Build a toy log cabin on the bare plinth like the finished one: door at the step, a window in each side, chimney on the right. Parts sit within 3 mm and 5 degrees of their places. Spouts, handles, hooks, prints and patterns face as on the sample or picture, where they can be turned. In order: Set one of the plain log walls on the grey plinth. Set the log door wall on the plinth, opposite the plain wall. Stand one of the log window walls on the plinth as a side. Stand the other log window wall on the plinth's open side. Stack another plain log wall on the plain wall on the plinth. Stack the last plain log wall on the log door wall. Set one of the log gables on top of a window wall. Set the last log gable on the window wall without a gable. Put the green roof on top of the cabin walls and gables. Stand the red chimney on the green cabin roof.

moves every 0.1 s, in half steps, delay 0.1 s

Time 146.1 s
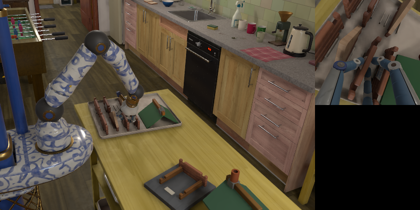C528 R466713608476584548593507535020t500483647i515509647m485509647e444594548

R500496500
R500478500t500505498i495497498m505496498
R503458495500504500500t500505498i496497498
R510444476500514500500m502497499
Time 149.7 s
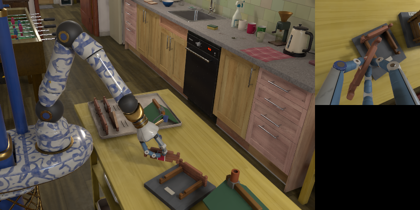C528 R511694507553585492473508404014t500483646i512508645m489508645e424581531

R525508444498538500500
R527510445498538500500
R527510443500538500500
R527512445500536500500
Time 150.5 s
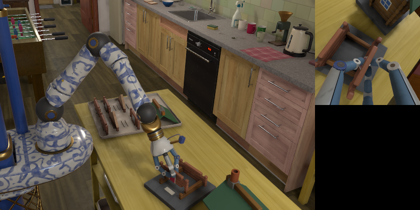C528 R521700484542585467429507430014t500483646i512509645m489508645e446595546

R501506496500502500500
hold
hold
R500506502497496503500
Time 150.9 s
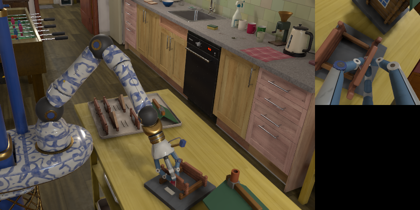C528 R522702483541585466428507431014t500483646i512509645m489508645e449597546

R499512504496494507500i499496499
R499514504497496505500
R500514500
R500514500
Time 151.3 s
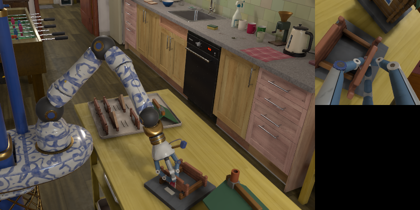C528 R522705483539585465429503429014t500483647i512508645m489508645e451599548

R500514500i498498499
R500514500
R500514500
R500508500
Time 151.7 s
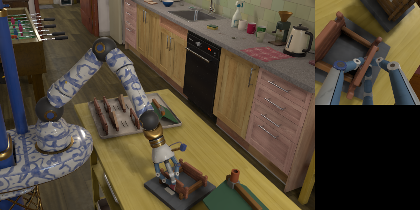C528 R522708483539585465429503429014t500483646i512509645m489508645e452600546

hold
hold
Rt500504499m501498499
Rt500501500i500499500m500499500
Rt500499500i501500500m499500500
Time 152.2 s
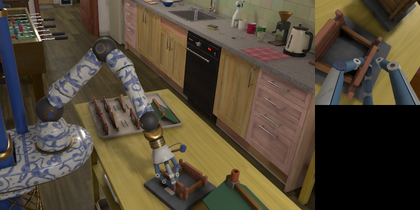C528 R522709483539585465429503429014t500483647i512509645m489508645e452600545

Rt500499500i501501500m499501500
Rt500498499i502501500m498501500
Rt500498499i503502500m497501500
Rt500497500i503502500m497501500
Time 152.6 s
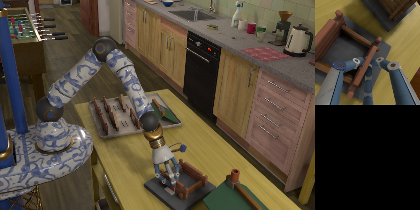C528 R522709483539585465429503429017t500481647i513509645m488509645e452600545

Rt500498500i502501500
R500496500
R500480500
R499460504i502500500m497501500
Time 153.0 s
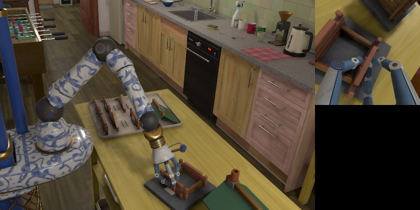C528 R522708483539585465429503429023t500479646i515511645m486510645e452600546

R492442517501494504500i503500501m497501501
R486434536502486509500m496500501
R479450557505478513500i502500501
R475472572506472518500e462482530
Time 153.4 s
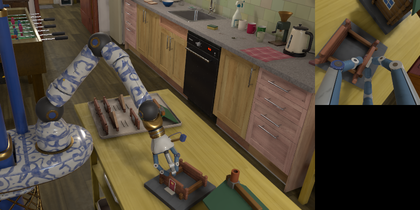C528 R520697487538587468433502426026t500479646i517511646m483511646e446596552

R474486580506470520500e465484527
R471492584506470518500i501500500
R469498581509468516500
R471500582509468516500
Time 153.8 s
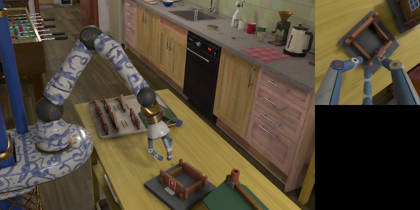C528 R514692505533592479451498413027t500479646i518511646m482511646e437591557

R473500582509468516500
R471502584509466514500
R471504582511466513500
R472504580511468513500
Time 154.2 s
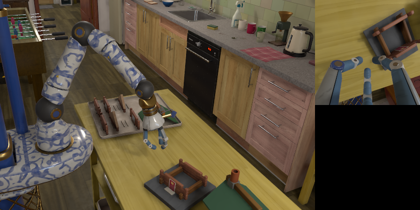C528 R508693523525596492474499403027t500479646i519511646m481511646e430587557

R474504580512466511500
R473506582512466509500
R472506580512468509500
R472506580513468507500
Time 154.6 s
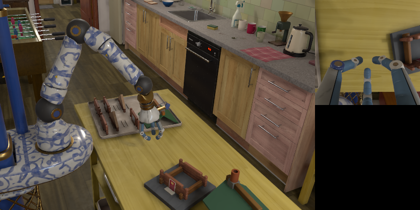C528 R501694541518598506499506400027t500479646i519511646m481511646e426585555

R471506582515466507500
R472508580515466506500
R472508580516468504500
R474506580516468504500
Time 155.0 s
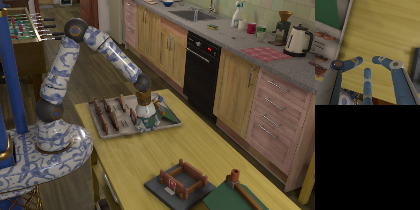C528 R495696560510598518524516404027t500479646i519511646m481511646e424584554

R473506582518466504500
R471508582518468502500
R472510578518470500500
R472510580518468500500e511510517
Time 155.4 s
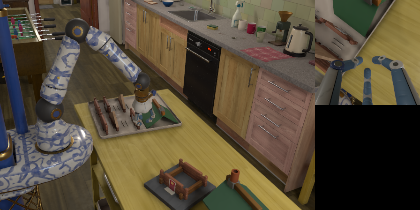C528 R488697578501595531546527415027t500479646i519511646m481511646e425585555

R474510580519468498500
R474510580519470498500
R474510576521472497500
R475512572519474496500
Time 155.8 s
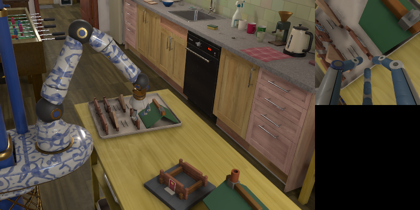C528 R482700596493590543565537433027t500479646i519511646m481511646e427587559

R481516557515478497500
R487518538511486498500
R494512517506494499500
hold
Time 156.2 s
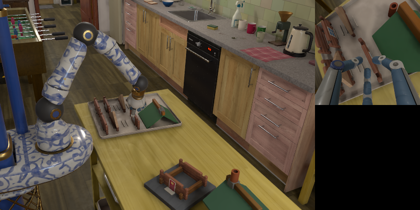C528 R477703610487585551575542449027t500479646i519511646m481511646e431590562

hold
hold
R499512504
R496526507
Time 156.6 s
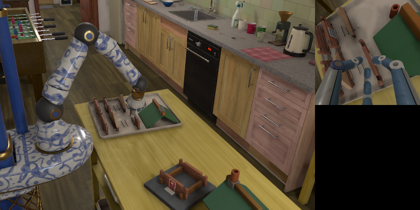C528 R477704610487585552575542450027t500479646i519511646m481511646e432590562

R496532507
R499530506
R499528504
R499524504
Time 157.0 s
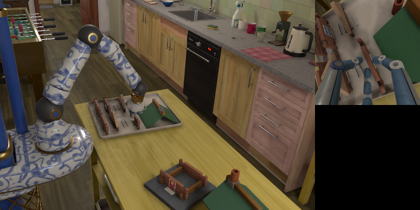C528 R476710612487585552575542450027t500479646i519511646m481511646e435593565

R500514502
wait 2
Rt500502500i498499500m502499500
Rt500504500i496498500m504498500
Rt500504500
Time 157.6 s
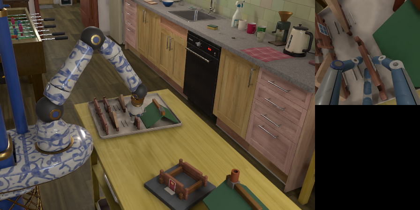C528 R476713612487585552575542450027t500479646i519511646m482510646e437595566

Rt500504500i496498500m504498500
Rt500501499i498499499m502499499
Rt500503498i495497497m505497497
R500496498
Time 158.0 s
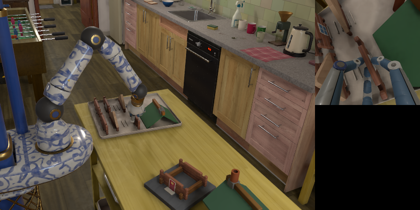C528 R476713612487585552575542450019t500483646i516509647m485508647e437595566

R501480494500502500500t500504499i495497498m505498498
R506464485500504500500m503500499
R520464457500512500500m503501500
R537470426500520500500i494496498
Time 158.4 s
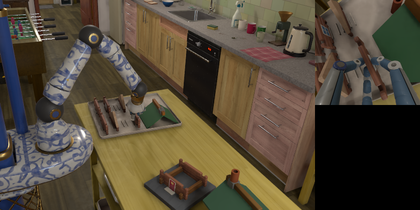C528 R477709611488585552575542449016t500485645i515509646m487506645e435593564

R545476412500524500500e495486466
R546478408500526500500i494495497e499488469
R546480408500526500500t500501499e503490468
R546482406500526500500i495495497m503501499e507494469
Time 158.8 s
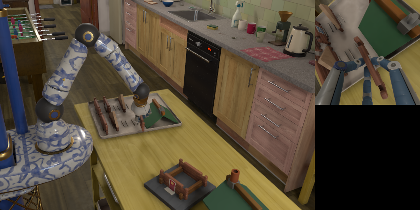C528 R486703593497585553565542436016t500485645i515509647m487507645e434589556

R546484406500524500500i495496497e509498471
R546484408500524500500
R546484408498526500500
R548484406498526500500
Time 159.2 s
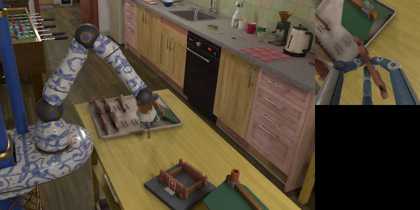C528 R497700572507584553551543426016t500485645i515509646m487507645e436588549

R548484406500526500500
R546486406500526500500
R546486408500526500500
R546484408500526500500
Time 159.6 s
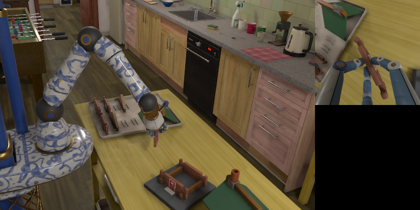C528 R507696551518584551535543417016t500485645i516509646m487507645e439590544

R548486406498526500500i495495497m502502500
R548486406498526500500e529518482
R546488408500526500500i495497498m503499499e531520482
R546488408500526498500
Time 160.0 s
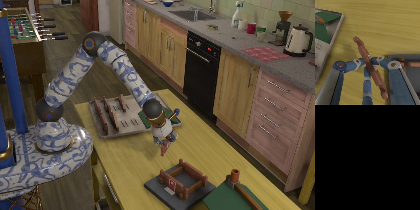C528 R518693530527585546518543411016t500485645i516508646m487507645e445593539

R546488406498526498500
R548490406498528500500
R548494406500528500500
R546496406500526498500
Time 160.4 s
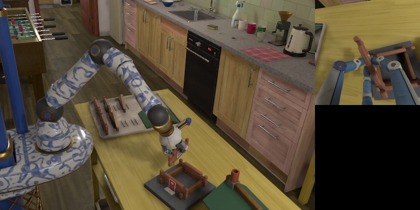C528 R528691509535585540500542409015t500485645i516509646m487506645e453599532

R546502408498526498500
R544508416498524498500m503500499
R532520440498518498500e528538476
R519526463498512500500
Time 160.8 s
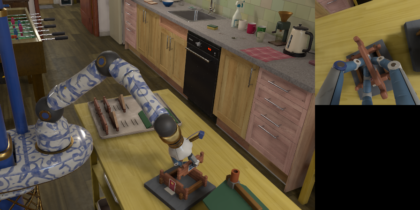C528 R538691489542585532483543411015t500485645i516509646m487506645e460607523

R509516486
R503506497500502498500
hold
Rm503501499
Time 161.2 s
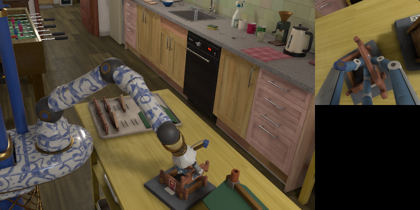C528 R541695484544585530478542412015t500485645i516509646m487506645e463611521

hold
R498510500497500503500
R498520500495498505500
R500520500495498503500
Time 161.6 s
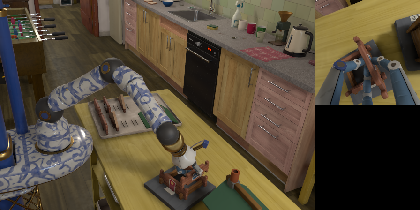C528 R541696484544585529478542412015t500485645i516509646m488506645e463612521

R500514500498500502500
R500512500
R500514500
R500514500
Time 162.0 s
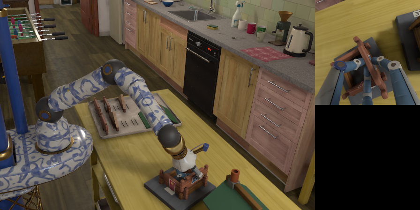C528 R541700484542586528478539411015t500485645i516509646m488506645e464613522

R500512500i495496497
R500508500
hold
hold
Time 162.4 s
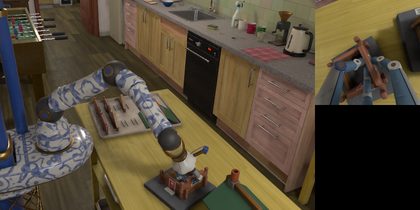C528 R541703484542586528478539411015t500485645i516508646m488506645e465614521

hold
Rt500501500i497498499m501500500
Rt500499500i499500500m500499500
Ri501500500m499501500
Rt500498500i502501500m499501500
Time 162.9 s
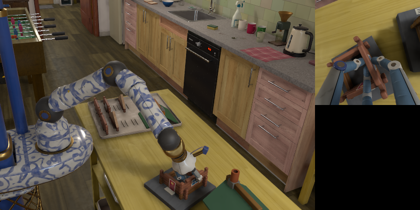C528 R541703484542586528478539411016t500485645i516509646m487506645e465614521

Rt500497500m498502500
Ri502501500m498502500
hold
Ri501500500m498502500
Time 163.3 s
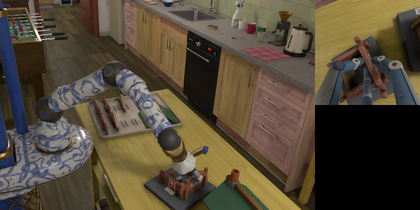C528 R541703484542586528478539411021t500482645i518510647m485507645e465614521

R498488502t500498501m497502501
R498466502i500501500m497503501
R491454514498494500500t500497501
R477452536496486501500
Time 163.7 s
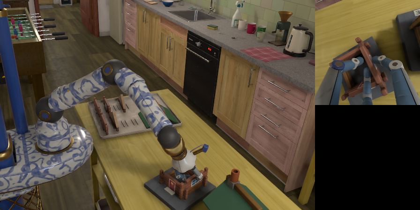C528 R541699484542586528478539411025t500480646i519510647m483509646e464613522

R461464561494478501500m499501500
R449482579492470500500
R445494588492466500500e460456548
R442498591492464500500e460460548
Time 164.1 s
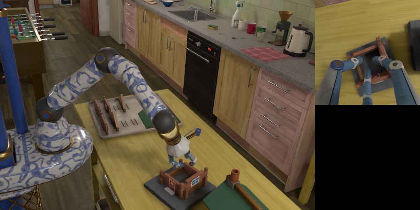C528 R533692496538588530492535407027t500478646i519511647m482511646e456602529

R442502591492464500500
R442502591494464501500
R442504591494464501500
R443504589494464501500
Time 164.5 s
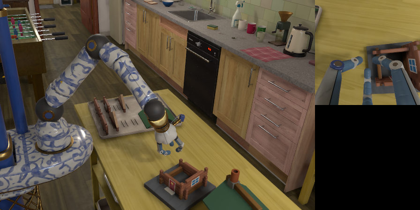C528 R520692516530589533518529406028t500478646i519511647m481511646e446593538

R443504589494464501500
R443504589496464499500
R442506591498464500500
R443506589498464500500
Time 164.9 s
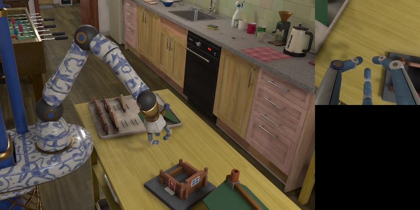C528 R507693536522591536543524413028t500478646i519511647m481511646e435587543

R443506589498464500500
R443504589498464498500
R443504589498464498500
R443506589500464498500
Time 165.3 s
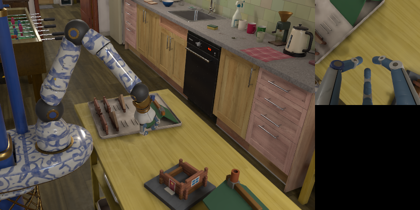C528 R494694556513591539565522427028t500478646i519511647m481511646e426583545

R443506588501464496500
R443506588503464497500
R443506589503464497500
R445506590503466497500e485500521
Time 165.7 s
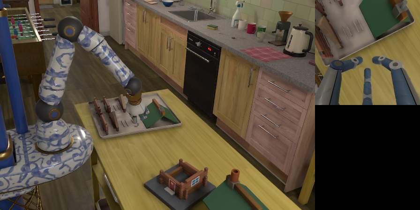C528 R481696576505591541583519448028t500478646i519511647m481511646e420581547

R443506589505466497500
R443506589505466497500
R445506588505466495500
R443506588507464495500
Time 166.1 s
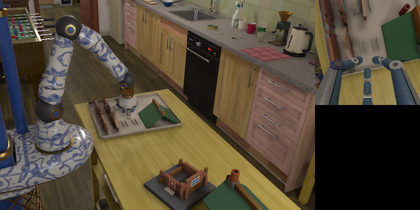C528 R469697596496590543594518472028t500478646i519511647m481511646e418581551

R443506588507464495500
R445508588507466495500
R445508590509466496500
R443508589510466494500
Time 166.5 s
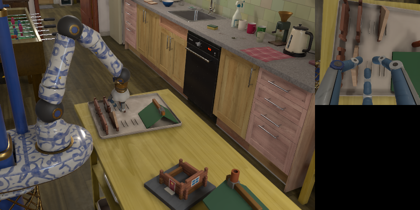C528 R456699616488589545599514499028t500478646i519511647m481511646e417583557

R445508588512468494500
R447510586512468494500
R454512574509472496500e503520542
R468514552507480497500
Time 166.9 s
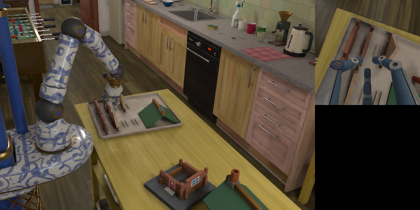C528 R443701636480586547596509525028t500478646i519511647m481511646e419587566

R481512529507490497500
R493506511504496499500
hold
hold
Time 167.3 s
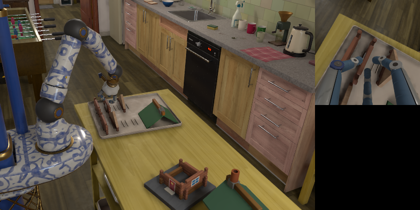C528 R438704643476585548593507535028t500478646i519511647m481511646e419589571

R499512504
R498524510
R498530510
R498530508
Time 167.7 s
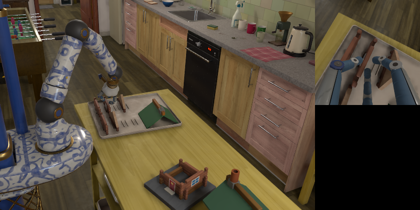C528 R438706644476585548593507535028t500478646i519511647m481511646e421591573

R499528506
R499524504500502500500
R500514502
hold
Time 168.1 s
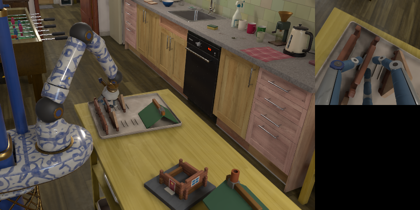C528 R437713646476585548594507534028t500478646i519511647m481511646e424594576

hold
Rt500502500i498498500m502499500
Rt500504500i496497500m504498500
Rt500504500i496497500
Rt500504500i496498500m504498500
